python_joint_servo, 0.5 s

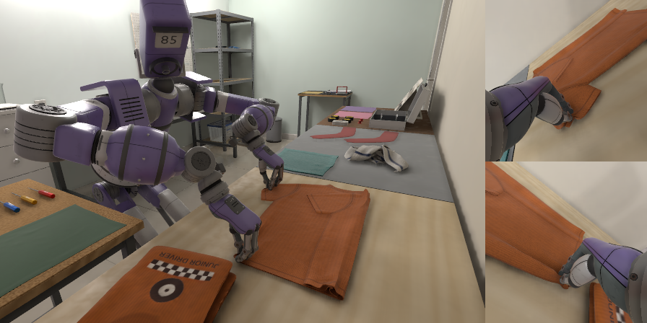R joints -46 119 64 108 -126 50 -116, 577 -260 16, 0 0 -100, 100 0 0, 0, tips 14 39 125, 22 49 125, 2 49 125, -13 47 122. L joints 108 42 -88 128 -142 87 -94, 483 81 16, 0 0 -100, -100 0 0, 0, tips 14 -40 125, 22 -51 126, 2 -48 125, -13 -46 122. Torso joints 299. Base. Camera 839 -703 418, -48 81 -34, 87 50 -2
right.servo_j([-0.809, 2.080, 1.124, 1.883, -2.197, 0.871, -2.032])
right.gripper.move(0.000)
right.move_thumb(0.014, 0.039, 0.125)
right.move_index(0.022, 0.049, 0.125)
right.move_middle(0.002, 0.049, 0.125)
right.move_ring(-0.013, 0.047, 0.122)
left.servo_j([1.890, 0.739, -1.534, 2.235, -2.477, 1.525, -1.640])
left.gripper.move(0.000)
left.move_thumb(0.014, -0.040, 0.125)
left.move_index(0.022, -0.051, 0.126)
left.move_middle(0.002, -0.048, 0.125)
left.move_ring(-0.013, -0.046, 0.122)
torso.move(0.299)
base.move(0.000, 0.000, 0.000)

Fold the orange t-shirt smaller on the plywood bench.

right.servo_j([-0.792, 2.083, 1.122, 1.872, -2.149, 0.879, -2.064])
right.move_thumb(0.020, 0.080, 0.103)
right.move_index(0.018, 0.026, 0.114)
right.move_middle(0.005, 0.038, 0.119)
left.servo_j([1.926, 0.737, -1.502, 2.224, -2.401, 1.542, -1.669])
left.move_thumb(0.020, -0.080, 0.103)
left.move_index(0.018, -0.027, 0.114)
left.move_middle(0.005, -0.037, 0.119)
